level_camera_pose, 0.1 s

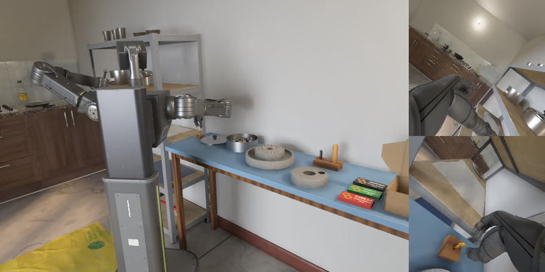R -59 467 1846, 12 97 19, -53 -10 84, 28, tips 13 19 105, 20 60 105, 5 60 105, -8 34 56, -18 33 50. L -625 133 1721, 21 15 97, 97 6 -22, 81, tips 13 10 103, 18 -89 104, 3 -89 105, -11 -90 102, -24 -88 86. Base. Camera 556, -1 28 96, 100 5 0
R485617712512597519447490584028t500500500i500500500m500500500r500500500l500500500 L344533680521515597597506478081t500500500i500500500m500500500r500500500l500500500 B500500500

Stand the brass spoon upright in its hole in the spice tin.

R485617712510597521438489578028m500501500l500500499
